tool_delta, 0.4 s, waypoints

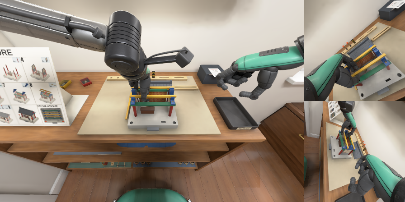R 236 203 222, -1 100 0, -77 -1 64, 17, tips 17 25 107, 17 70 108, 6 44 74, -10 40 66, -21 39 59. L -27 251 266, 0 100 -3, -1 -3 -100, 20, tips 15 -29 125, 24 -64 126, 7 -64 126, -10 -40 65, -21 -39 58. Base. Head 0 33. Camera 391, 0 73 68, 100 0 0

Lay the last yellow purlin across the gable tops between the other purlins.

R500500500500500500501t500500500i500500500m500500500r500500500l500500500 L500500481500500500501t500500500i500500500m500500500r500500501l500500502 B500500500 E500500
